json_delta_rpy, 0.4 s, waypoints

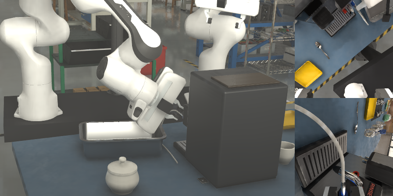R 559 42 126, 5 84 -54, -6 54 84, 16. L 475 212 391, 2 -12 -99, -57 -82 9, 80. Camera 1919 -439 652, -91 26 -32, 26 96 3

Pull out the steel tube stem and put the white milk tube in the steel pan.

{"right": {"position": {"x": 0.2, "y": 8.3, "z": -6.0}, "rotation": {"roll": 0.0, "pitch": 0.0, "yaw": -0.2}}, "left": {"position": {"x": -0.1, "y": 0.0, "z": 0.0}}}
